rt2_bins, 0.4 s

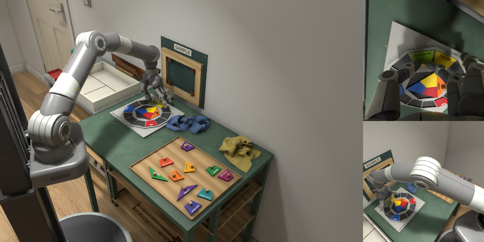R 574 462 44, 2 0 -100, 71 -71 1, 17, tips 0 -21 175, 30 97 175, 0 19 178, -30 97 175. Camera 187 -997 1009, 29 75 -60, 94 -35 2

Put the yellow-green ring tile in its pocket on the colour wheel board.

0 128 127 139 128 128 128 209 128 126 129 128 140 119 128 128 128 128 139 120
